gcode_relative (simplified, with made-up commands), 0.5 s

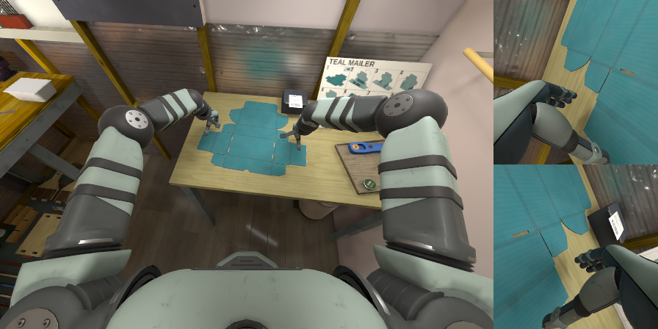R 626 -219 922, -11 -16 -98, 99 -1 -11, 81, tips 12 -10 103, 18 86 105, 3 88 105, -10 90 102. L 690 158 934, -5 19 -98, -93 36 12, 81, tips 13 10 103, 18 -87 105, 3 -89 106, -11 -90 102. Base. Head 0 58. Camera 128 -1 1523, 53 0 -85, 0 -100 0

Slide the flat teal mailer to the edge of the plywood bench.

T1 G91 G1 X-0.9 Y0.0 Z0.1 A0.1 B-0.1 C-0.1 S80.6
T2 G91 G1 X4.1 Y-1.3 Z-8.5
T2 M100 (thumb) -0.1 1.0 0.7
T2 M100 (index) 0.0 -1.2 -0.5
